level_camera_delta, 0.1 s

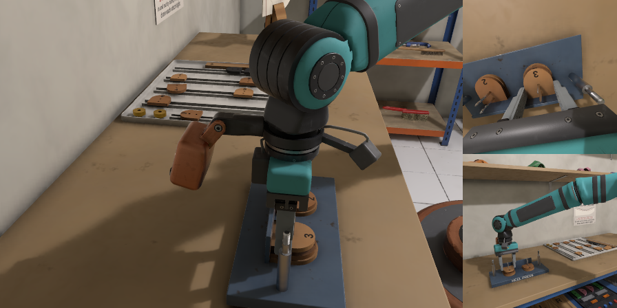R 72 361 445, 0 100 0, -16 0 -99, 53. Camera 1213, 0 48 87, 100 -1 0

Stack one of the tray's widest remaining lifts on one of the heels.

R501506500500500500492
